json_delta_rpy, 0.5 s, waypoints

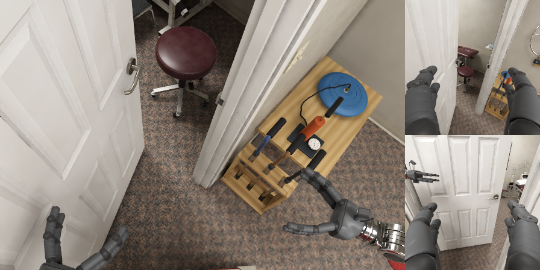R 406 -32 1190, 47 87 -11, 88 -48 2, 126, tips 18 -74 147, 18 74 147, -18 74 147, -18 -74 147. L 363 455 1205, 93 -32 -16, -31 -94 12, 126, tips 18 74 147, 18 -74 147, -18 -74 147, -18 74 147. Camera 257 316 1891, 41 -15 -90, -6 -99 14

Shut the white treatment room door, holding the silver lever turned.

{"right": {"position": {"x": 11.7, "y": 0.1, "z": -155.4}, "rotation": {"roll": -0.1, "pitch": 4.0, "yaw": 0.0}}, "left": {"position": {"x": 0.5, "y": 0.2, "z": -129.2}, "rotation": {"roll": 0.0, "pitch": -0.1, "yaw": 0.0}}}
